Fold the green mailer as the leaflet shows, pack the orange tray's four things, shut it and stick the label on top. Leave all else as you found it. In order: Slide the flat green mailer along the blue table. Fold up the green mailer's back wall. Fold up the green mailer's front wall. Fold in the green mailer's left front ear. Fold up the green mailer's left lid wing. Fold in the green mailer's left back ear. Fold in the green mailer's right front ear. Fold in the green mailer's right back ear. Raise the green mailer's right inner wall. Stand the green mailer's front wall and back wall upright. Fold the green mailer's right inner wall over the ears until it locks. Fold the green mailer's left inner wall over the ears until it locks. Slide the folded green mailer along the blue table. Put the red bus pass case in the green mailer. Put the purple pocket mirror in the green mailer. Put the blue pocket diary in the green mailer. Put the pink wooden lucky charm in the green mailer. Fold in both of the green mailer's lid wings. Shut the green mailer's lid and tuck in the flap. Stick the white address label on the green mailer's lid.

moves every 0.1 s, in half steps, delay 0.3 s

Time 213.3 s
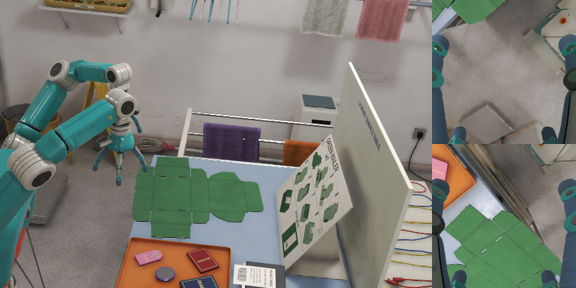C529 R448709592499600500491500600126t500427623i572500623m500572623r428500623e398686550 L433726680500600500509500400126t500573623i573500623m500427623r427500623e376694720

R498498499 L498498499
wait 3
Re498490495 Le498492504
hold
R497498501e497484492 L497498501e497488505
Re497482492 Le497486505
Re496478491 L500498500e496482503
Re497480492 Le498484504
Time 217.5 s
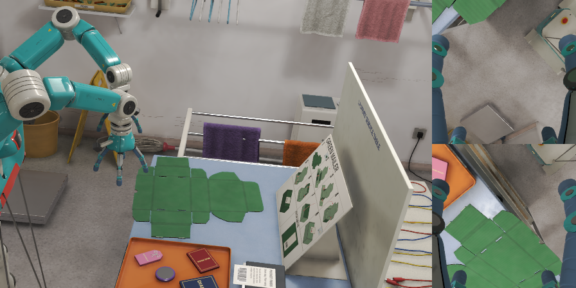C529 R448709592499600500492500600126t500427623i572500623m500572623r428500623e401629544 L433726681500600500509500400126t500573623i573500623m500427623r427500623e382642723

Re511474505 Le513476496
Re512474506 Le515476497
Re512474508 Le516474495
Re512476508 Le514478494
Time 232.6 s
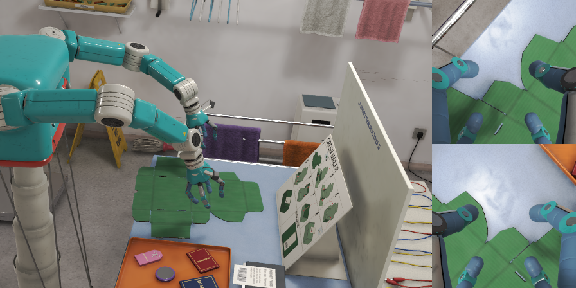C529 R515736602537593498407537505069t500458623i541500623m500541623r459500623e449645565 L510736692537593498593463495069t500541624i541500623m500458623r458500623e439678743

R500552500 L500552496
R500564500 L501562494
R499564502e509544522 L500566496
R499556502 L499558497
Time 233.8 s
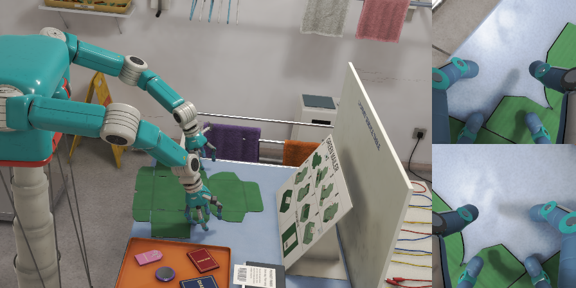C529 R516758603537593498407538505069t500458623i541500623m500541623r459500623e452661570 L511759690537593498593463495069t500541624i541500623m500458623r458500623e437690737

hold
R497498501 L498498499
R497500501 L496500498
R494502504 L494502495
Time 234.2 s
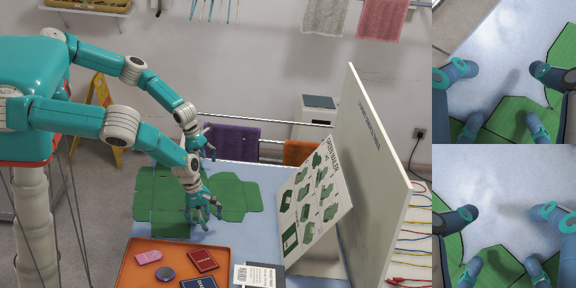C529 R515758602538593498407538505069t500458623i541500623m500541623r459500623e452662570 L511759690537593498593463495069t500541624i541500623m500458623r458500623e437690737

R491502504 L492502494
R488500505 L489502495
R485500503 L488500494
R474500503 L482500495
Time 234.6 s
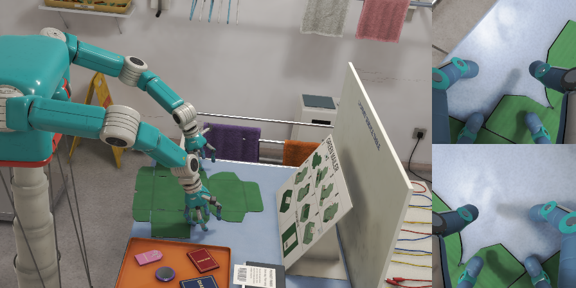C529 R515759603538593498407538505069t500458623i541500623m500541623r459500623e452662570 L510760690537593498593463495068t500541624i541500623m500459623r458500623e437691737

R462500501 L478500495m500496501
R449502499 L473500495
R443502498m500503501 L469500495m500494501
R443502498m500505501 L469502495
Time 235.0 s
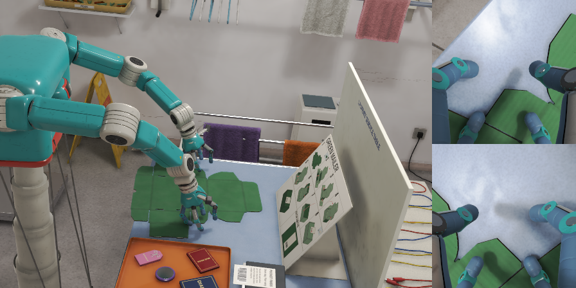C529 R510760603538593498408538505067t500458623i541500623m500539623r459500623e451659569 L507760689537593498593463495066t500541624i541500623m500462622r458500623e436691739

R446500500m500506501 L469502495m500493501
R458500499m500508501 L475502496m500492501
R471502499m500509501 L484500496m500491501
Rm500509501
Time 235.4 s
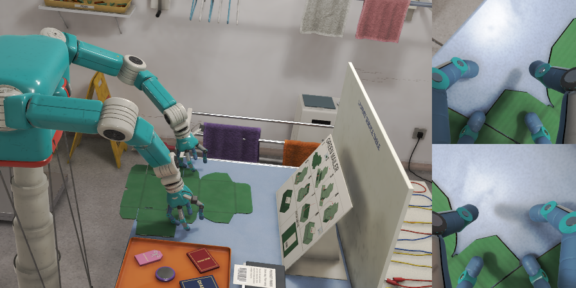C529 R498760603538593498407538505065t500458623i541500623m500537622r459500623e451655566 L501760688537593498593462495066t500541624i541500623m500462623r458500623e435691742

R493502501m500510501 Lm500490501
Rm500511501 L496502498
Rm500512501 Lm500490501
Rm500513501 Lm500489501
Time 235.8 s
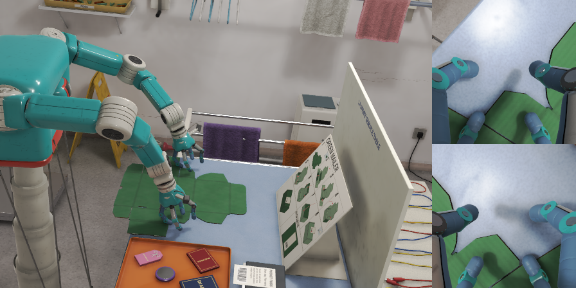C529 R495760603538593498407538505065t500458623i541500623m500537622r459500623e450654565 L499760688537593498593463495067t500541624i541500623m500461623r458500623e435692743

R496502500
R493502501m500514501e499514488 L494502499m500488501
R491502500m500514501e497514483
R489502499t500504500i496500500m500502502r504500500e497514483 L493500501t500504500i504500500m500484500r496500500
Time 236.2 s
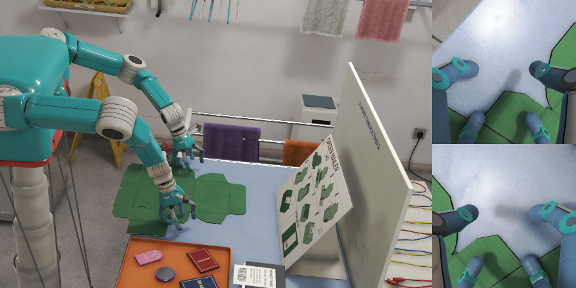C529 R494760603537593498407538505067t500458623i541500623m500538623r459500623e450654565 L499760688537593498593463495067t500541624i541500623m500461623r458500623e435692743

R492496498500500500500t500512500i488500500m500490501r512500500 L493494501t500512499i512500500m500474498r488500500
R495490497t500512500m500489500 L496486500i512500500m500472497
R500480500502504501500t500506500i495500500m500494499r505500500 L492478498498500499500t500509500m500474497
R505474507503510504500t500510497i485500496m500484495r515500496 L482470495499500497500m500482496
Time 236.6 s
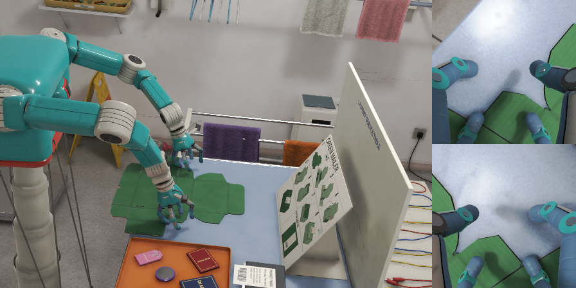C529 R493759603537593498407537505063t500462623i538500623m500539624r462500623e450655562 L498759688537593498593463495077t500545623i544500623m500455623r455500623e435691744

R506480523504522509500t500503500i497500500m500496500r503500500 L458470481500500491500m500497499
R505490538508536515500t500511496i485500495m500485495r515500495 L429474464500500487500m500511502
R506496550512548522500t500521490i472500485m500472485r528500485 L404482451497500483500m500515503
R506502559512554524500t500498501i503500501m500503501r497500501 L393486446498500481500
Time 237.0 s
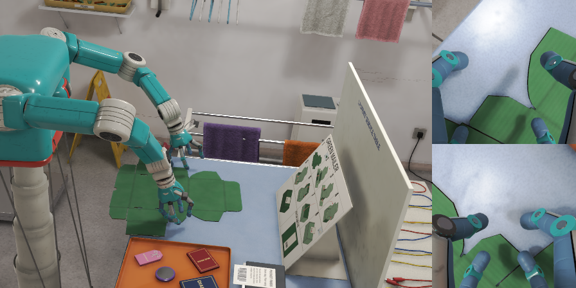C529 R494756605534594497407534513038t500474622i525500621m500525621r475500621e450653563 L494754686540592498592460495110t500554623i553500623m500431620r447500623e434689747

R504504563513556527500i511500505m500511505r489500505 L385488444498500481500m500507501
R503506560514554525500 L386486442498500481500
R503510551512548522500 L384488441498502481500
R502514539509538518500m500504501 L388490443500502482500
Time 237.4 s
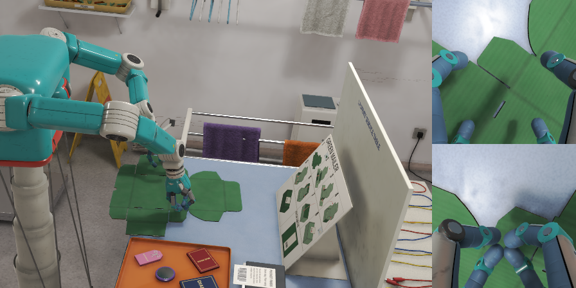C529 R495756617515599496415515550025t500479621i518500620m500518620r482500620e452661572 L473751675552585497585448496096t500554623i553500623m500445623r447500623e432694748

R501520525505524512500e498532535 L398500453499500484500
R500524513503512504500 L416512462499500488500
R500520504 L442530477499500493500
R498516499500502500500 L467544490
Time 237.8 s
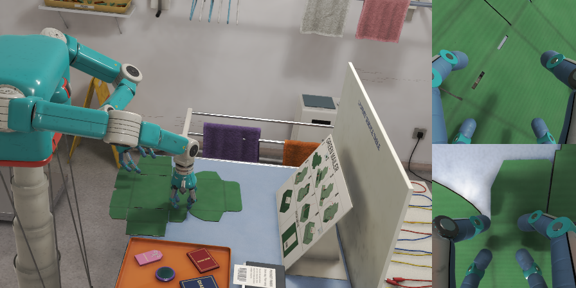C529 R495760626500600500432500573041t500473623i527500623m500527623r473500623e452670581 L449749664563578496578437496095t500554623i553500623m500446623r447500623e431703737

R498514499 L489546499
R498516499 L504540500
L521524499
L530508497
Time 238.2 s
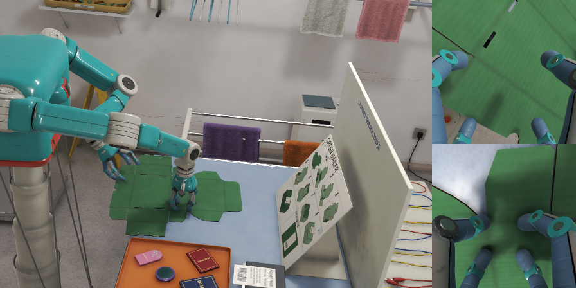C529 R495762627500600500433500575041t500473623i528500623m500527623r472500623e451672582 L441757661566575496575434497094t500554623i553500623m500446623r447500623e428710732

Rm500501501 L539486498502500501500
L541464498501500503500
L537438498501500507500
Rt500499500 L535416498499500511500m500504501
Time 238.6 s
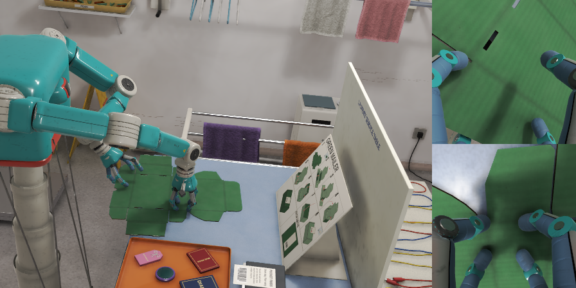C529 R496762627500600501433499575041t500473623i528500623m500527623r473500623e451672582 L446760660565576496576435496095t500554623i553500623m500446623r447500623e428709733

Ri499500501m500502501 L539402498501500512500m500506501
L546400498501498512500m500508501e526448502
L554404496500498509500m500509502
Rm500503502r498500501 L561410495m500509502
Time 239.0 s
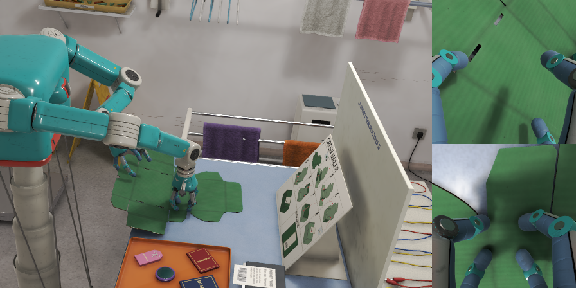C529 R496762627500600501434500575041t500472623i528500623m500527623r473500623e451672582 L453744660559580496580440495100t500554623i553500623m500441622r447500623e434699734

Rt500501500i499500502 L570418495499500502500
L578424497m500506501
L585436496
L589446493m500505500
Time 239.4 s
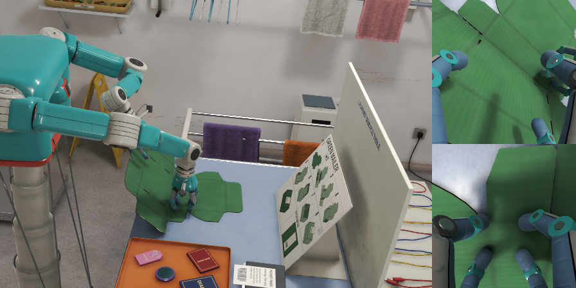C529 R496762627500600501434499575041t500472623i528500623m500527623r473500623e451672582 L465726660556583496583444495095t500554623i553500623m500446624r447500623e439688734

Rm500504501 L586458494
L576468496
Rm500504501 L546484498
L507496499m500503499
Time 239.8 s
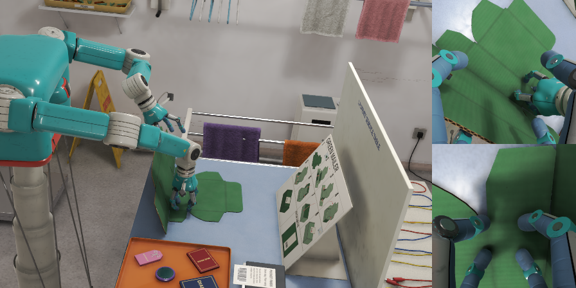C529 R496762627500600500434499575041t500473623i528500623m500527623r472500623e451672583 L483715659556583496583444495093t500554623i553500623m500447624r447500623e442679732

L462512503
Ri500500501 L428526504e491532513
Rm500505501 L406544504m500501500
Rt500496500i504500501m500509501r494500500 L400560503m500499500
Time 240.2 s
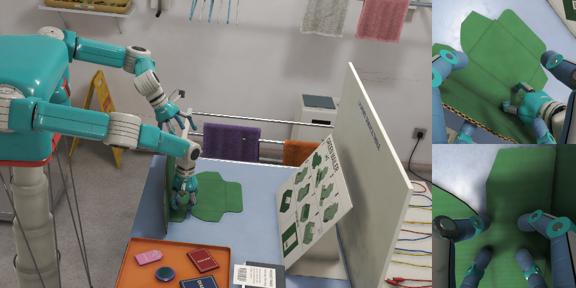C529 R496762627500600500434500575041t500473623i527500623m500527623r472500623e451672583 L486714658556583496583444495091t500554623i553500623m500449623r447500623e442678731

R496514498t500492500i510500501m500515501r489500500 L408572505
R496508498t500492500i512500501m500516501r487500500 L417584505501500498500m500498500
R494498499i513500501m500516501r488500500 L429596502500500496500m500498500
R491486500i513500501m500514501r491500500 L441600501500500491500m500498500
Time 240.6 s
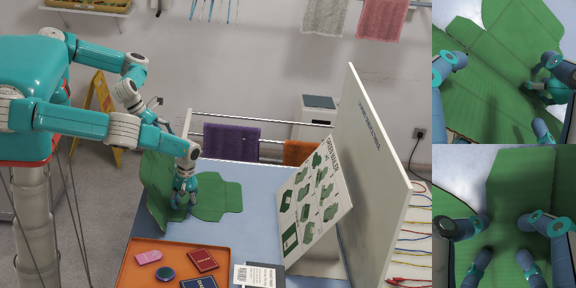C529 R496762627500600500434500575046t500470623i528500623m500529622r470500623e451672582 L466726660556583496583444496092t500554623i553500623m500449623r447500623e439688734

R481472506i509500501r499500500 L453598501499500488500
R473460513i501500500m500498500r504500500 L465590502499500488500
R463458519i496500499m500493499 L479570503501500489500m500499500
R454464524i495500499m500491499r504500500 L490548502501500494500
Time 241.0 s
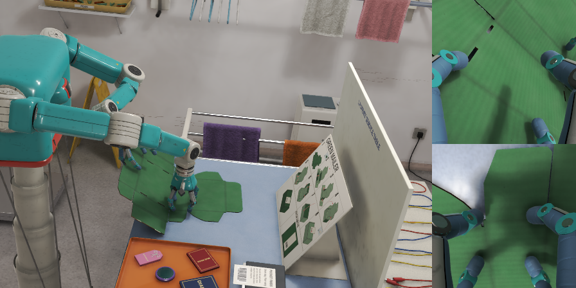C529 R494760627499600500433499575066t500464623i540500624m500544624r459500623e452669581 L453747660561579496579439496093t500554623i553500623m500447623r447500623e433701734

R453480526m500494500e500466504 L496526498500500496500
R456496525i498500500 L498510499
R461512523 L497502501
R466524519
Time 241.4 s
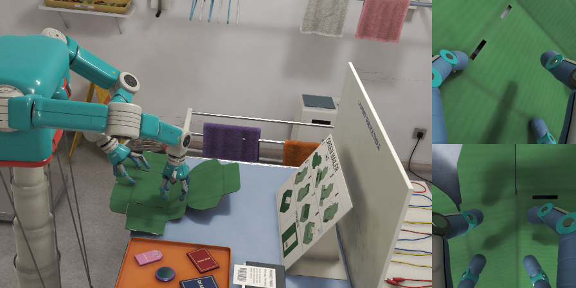C529 R485753632500600500433500575059t500464623i537500623m500537623r463500623e452661580 L451758660565576496576435496094t500554623i553500623m500447623r447500623e429707733

R473530513
R479530510 L500498500
R486528506
R492524503
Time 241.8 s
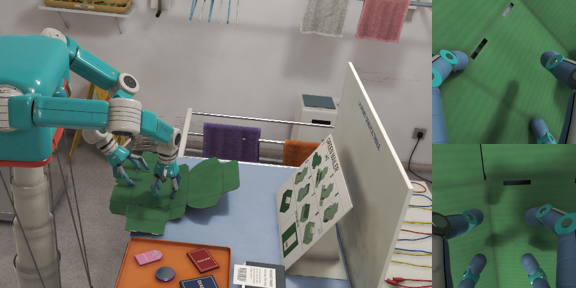C529 R478758636500600500433500574058t500464623i536500623m500536623r464500623e452662583 L450759660566575496575434496094t500554623i553500623m500447623r447500623e429708733

R496522500
R496524498
R496526498
R496528498500500500500 Lm500502501
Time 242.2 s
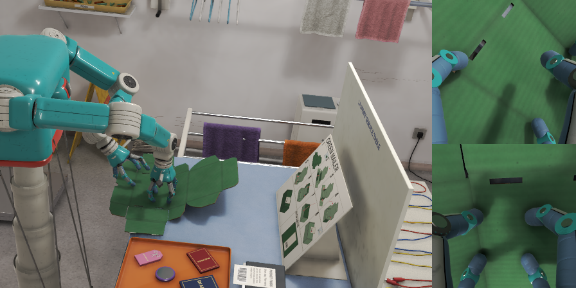C529 R476762637500600500433500574057t500464623i536500623m500535623r465500623e452665584 L450759660566575496575434496095t500554623i553500623m500445623r447500623e429708733

Ri499500501m500501501r499500501
Rm500499501r501500501
Rt500506499i491500499m500492499r508500499
Rt500511498i484500497m500484497r515500497 Lm500503500
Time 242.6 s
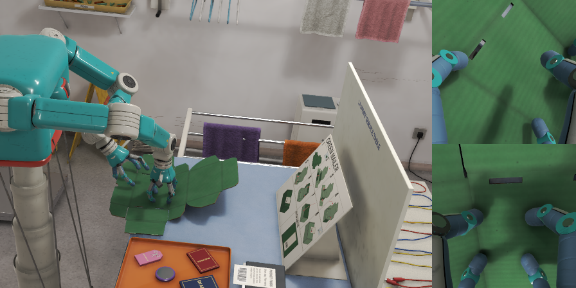C529 R476762637501600500433500574057t500464623i536500622m500535622r465500622e452666584 L450759660566575496575434496096t500554623i553500623m500445623r447500623e429708733

Rt500513497i481500496m500482496r517500495
Rt500496501i503500502m500503502r494500501 L496496498499498502500m500504500
Rt500493503i511500504m500511504r488500503 L492492498499496502500t500496500i495500500m500501500r505500500
Rt500490504i517500505m500517505 L492494498t500488500i488500500r512500500
Rt500489504i518500505m500518505r487500504 Li488500500m500499500r512500500
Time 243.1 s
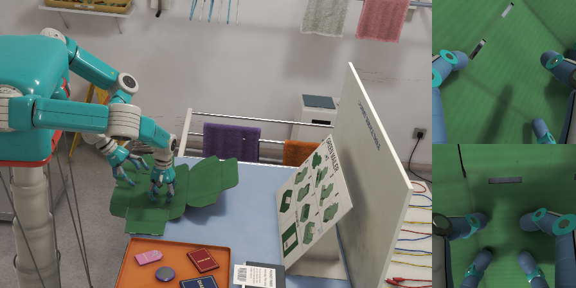C529 R477763636501600500433501575039t500471620i523500619m500524619r478500620e452666584 L450759660566575496575434496095t500554623i553500623m500445623r447500623e429708733

Rt500489503i519500504m500520504r488500503 Li488500500r512500500
Rt500488503i520500504m500520504r488500503 L503498499t500495499i489500500r511500500
R503500499500500500500t500488502i520500503m500520503r488500502 L503498499500500500500i495500500r505500500
Ri520500503m500520503r489500502 Lt500496500i495500500r505500500
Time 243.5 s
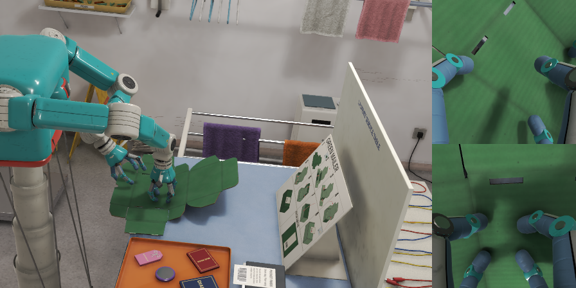C529 R477763637501600500434501575045t500469622i527500621m500528621r470500622e452666584 L449758660566575497575434498085t500544623i543500623m500445623r457500623e429708732

R503504499t500492501i515500501r491500501 L500498500t500496500i497500500r503500500
Ri508500501 Lt500496500
Rt500497500i504500500m500504500 Lt500495500
Rt500499500i501500500m500500501r496500500 Lt500497500i495500499m500508501r505500499
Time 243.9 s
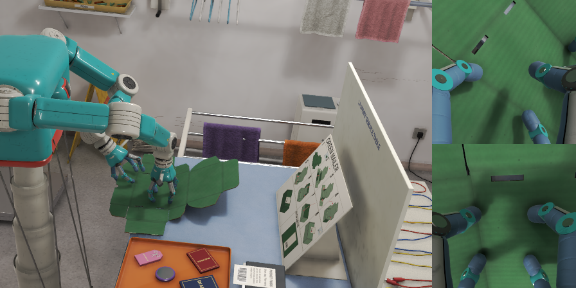C529 R477762637501600500434501575069t500461624i543500624m500543624r463500624e452665584 L449759660566575497575434498082t500539623i536500623m500443623r464500623e429708732

R497512496i498500500m500497500r497500500 L498496499t500486496i479500493m500526499r521500493
R495526493499500502500t500501500i496500500m500494500 L494488499502496501500t500475489i463500481m500546490r537500481
R494538490498498504500t500502500i494500500m500492500r498500501 L492478498502494501500t500469483i458500471m500554480r541500471
R492538489t500503500i492500500m500490500r499500501 L497468496t500510504i516500506m500508501r484500506
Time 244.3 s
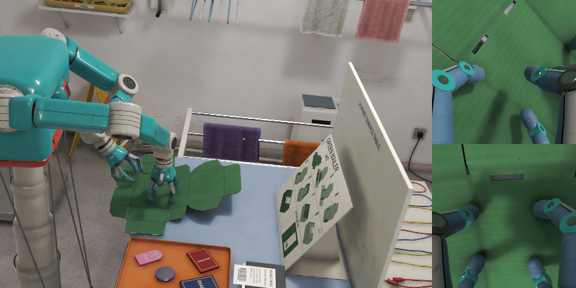C529 R477762637501600500434501575075t500459624i546500624m500547624r461500624e452665584 L449759660566575497575434498076t500534623i532500623m500445623r468500623e429708732

Rt500504499i489500500m500488499r501500500 L506462496i529500513r471500513
Rt500505499i487500500m500485499 L511462496m500489504
Rt500505499i485500500m500483499r502500500 L513464497m500498500
Ri484500500m500483499r504500501 L519468498501498498500m500505499
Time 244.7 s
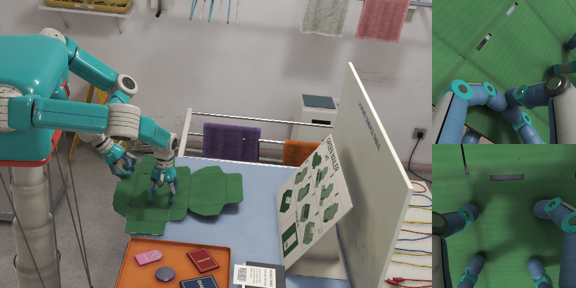C529 R477762637500600501433499575074t500459624i546500623m500547624r460500623e452666584 L447754660566575499575434499032t500517617i510500615m500472622r490500615e430707730

Ri483500500m500484499r506500501 L523472498500500496500m500510498
Ri482500499m500485498r508500500 L527476500499500493500m500515497
Ri480500499m500490499r510500501 L530480499499500488500m500518496
Ri479500499m500498500r511500500 L531488500500500487500m500521495
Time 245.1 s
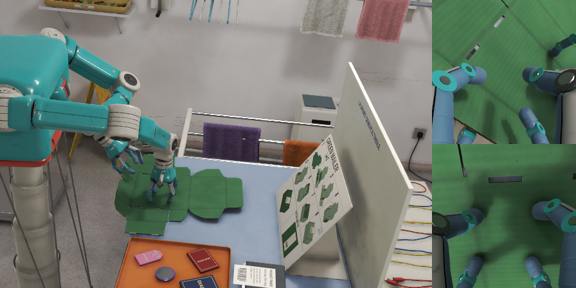C529 R477762637500600501433499575060t500464623i544500623m500538623r458500623e452666583 L450748660567574500574433499066t500534623i533500623m500454625r467500623e432704730

Ri478500499m500506501r513500500 L532494498501500485500m500523495
Ri477500498m500508501r515500500 L536502500499500484500m500523495
Ri476500498m500507501r517500500 L534510499498500486500m500522495
Ri475500498m500506501r518500500 L532516503500500487500m500517496
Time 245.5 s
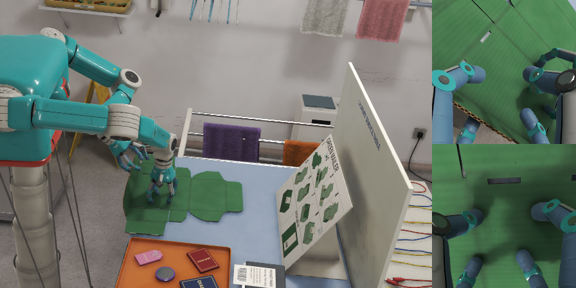C529 R476762637500600500434500575049t500465623i543500623m500527622r456500623e452666584 L455745660573568499568427499063t500534623i533500623m500457624r467500623e433702730

Ri478500498m500505501r519500499 L526518502501500489500
Rm500505501r518500499 L518514500502500492500m500506499
Ri495500500m500506502r518500499 L509508500m500500501
Rt500499501i511500502m500506502r518500498 L500502500500500504500m500495503
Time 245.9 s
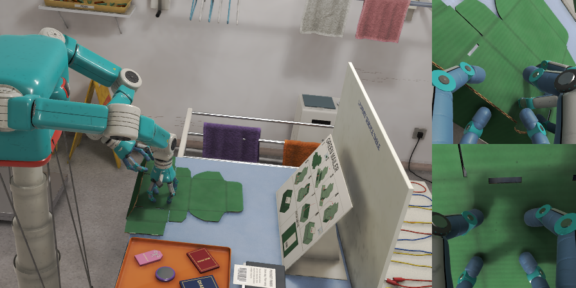C529 R477762637501600501433500574054t500465623i527500622m500533622r460500623e452666583 L461747659580560499560420500044t500534623i533500623m500476619r467500623e433702730

Ri516500502m500507502 L490496502501500516500m500492504
Ri517500502m500507503r518500498 L475490501500500531500m500490504
Ri517500502m500507503 L462484501499498542500m500487505
Ri516500502m500508503r515500498 L453478505501498543500m500487504
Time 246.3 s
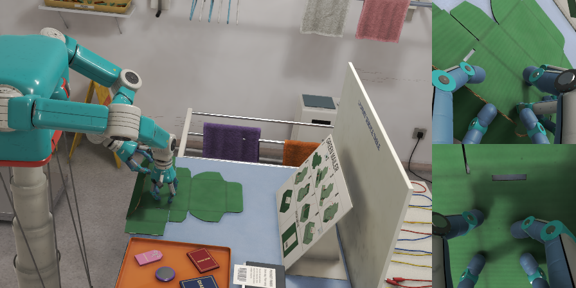C529 R477762637503600502433500574055t500465623i520500621m500534622r464500623e452666583 L462747659580560499560420500040t500534623i533500623m500480619r467500623e433702730

Rt500498501i516500502r506500498 L453476514501500538500t500505499i505500500m500484502r495500500
Ri516500502r491500501 L468472528500498531500t500512500i513500500m500478500r488500500
Rt500497501i515500502m500508503r487500501 L489472544500496531500i512500500m500485499
Ri515500503m500509504r487500502 L517478560502494541500m500494499r491500500
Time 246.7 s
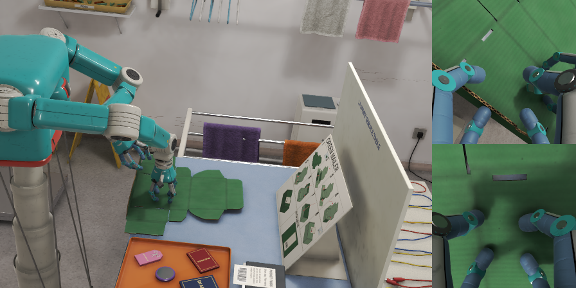C529 R477762637502600501433500574055t500466623i530500621m500534622r478500622e452666584 L453744660560580499580440500054t500534623i533500623m500467624r467500623e433700733

L531488572499492551500m500501499
Ri514500503m500510504r494500501 L533498577496490556500e481486564
Rt500496502r494500501 L524506573498492553500m500502500
Ri514500503m500511504 L514510556498494539500
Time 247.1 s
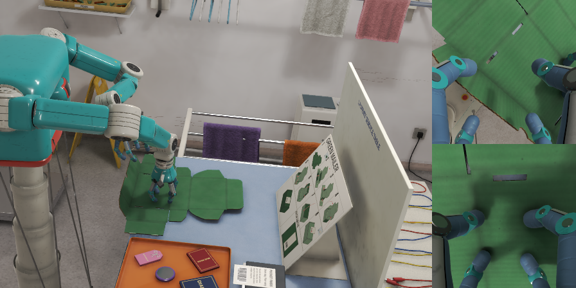C529 R477762637501600501433500574055t500465623i534500622m500534622r468500623e452666584 L451739671536593501593464502080t500545623i545500623m500452623r456500623e432696745

Rr494500501 L506508532498496526500
Rm500512504 L502504514
hold
Rt500495501m500513503
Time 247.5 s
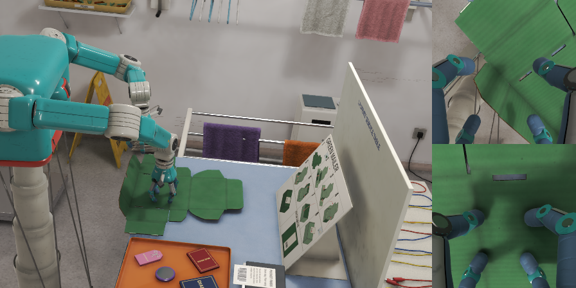C529 R477762637501600501433500574055t500465623i536500622m500534623r465500623e452666584 L455741685503600500600497508078t500546623i545500623m500454623r454500623e429695753

Rm500514503
Rr498500500
Ri513500503m500515503
Rr499500501 L505500498
Rt500494500m500516502r499500500 L505502498
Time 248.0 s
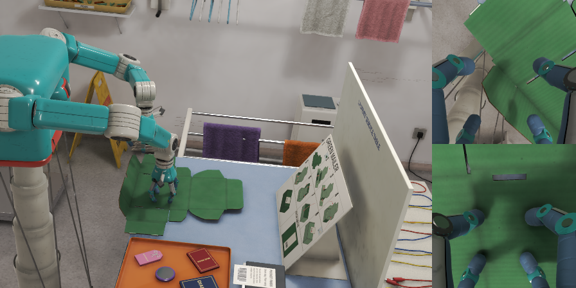C529 R477762637500600501433499574055t500465624i536500623m500533623r463500623e452667583 L455741686500600500600500508078t500546623i545500623m500454623r454500623e429694754

Rr500500501
Rm500517502r501500500
hold
Rt500497500i515500502m500520501r499500500
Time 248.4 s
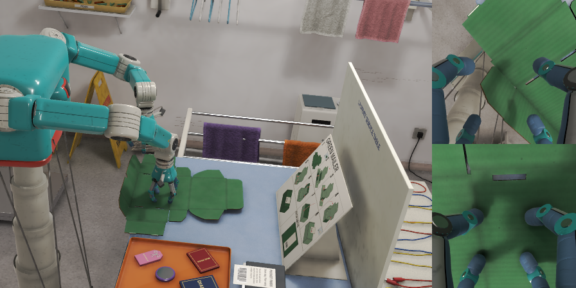C529 R477762637500600501433499574058t500462623i536500623m500534623r462500623e452667584 L455741686500600500600500508078t500546623i545500623m500454623r454500623e429695753

R489532490t500489499i524500500m500529499r490500500
R489526490t500487499i526500500m500532498r489500500
R490516493i529500500m500531498r488500500
R492502498t500498500i526500499m500525497r488500500
R487490500498498499500t500504500i522500498m500505499r489500500
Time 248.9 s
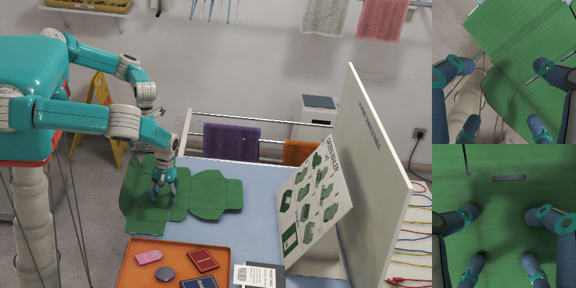C529 R477762637500600501433499574078t500453623i540500623m500544623r460500623e452667583 L455742686500600500600500508078t500546623i545500623m500454623r454500623e429695753

R479480501501496498500t500505501i512500498m500486501
R474480498501496498500i490500500m500481502r500500501e501474494
R470490498501496498500t500502500i483500501m500484501r505500500e501480498
R473504500t500501500i483500501e500494500
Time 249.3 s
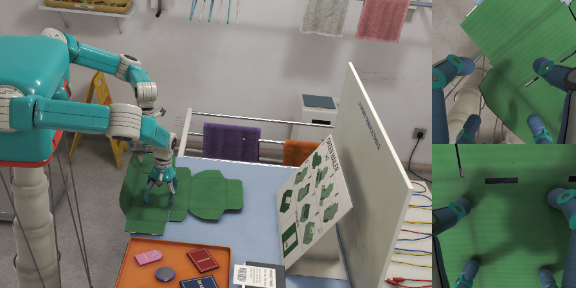C529 R475760637499600500432500573096t500452623i564500622m500562622r449500623e452664583 L456742686500600500600500508078t500546623i545500623m500454623r454500623e429695753

R480514499500498500500i489500500e500504504
R488518501i495500500r502500500e500512509
R493520501
R496520500
